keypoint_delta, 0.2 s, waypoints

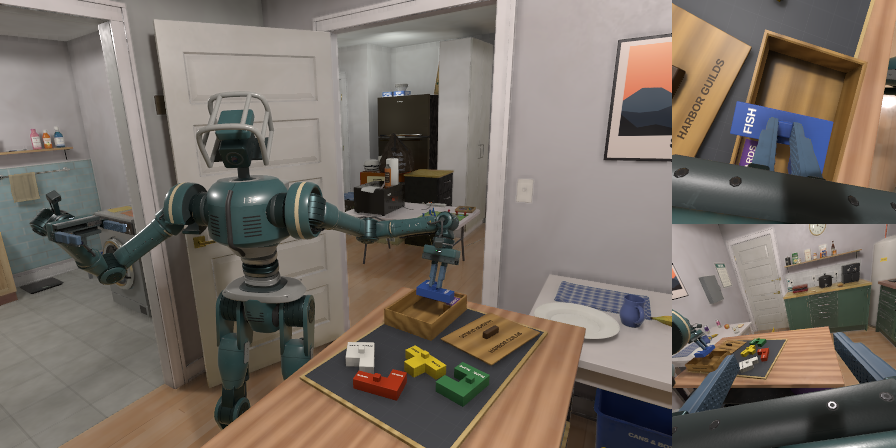R -600 257 961, 91 7 -42, -42 -3 -91, 110. L 301 551 1227, -24 93 -29, -78 0 63, 15. Base. Camera 685, -1 26 97, 100 5 0

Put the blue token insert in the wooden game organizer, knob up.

R500500500 L505507511504500501490500509 B500500500
